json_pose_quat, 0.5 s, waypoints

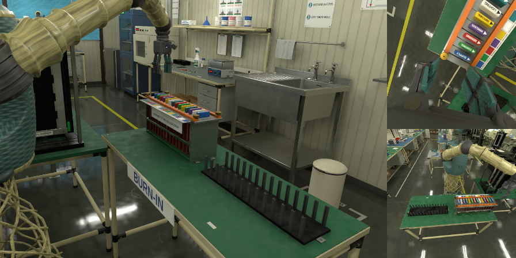R 887 192 323, 0 0 -100, -100 -3 0, 59. Base. Camera -84 -1080 538, 65 69 -32, 73 -68 4
{"arm": {"position": [0.887, 0.192, 0.323], "rotation": [0.001, -0.716, 0.698, 0.000], "gripper": 0.059}, "base": [0.000, 0.000, 0.000]}

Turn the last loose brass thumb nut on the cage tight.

{"arm": {"position": [0.845, 0.200, 0.354], "rotation": [0.001, -0.843, 0.537, -0.002], "gripper": 0.080}}
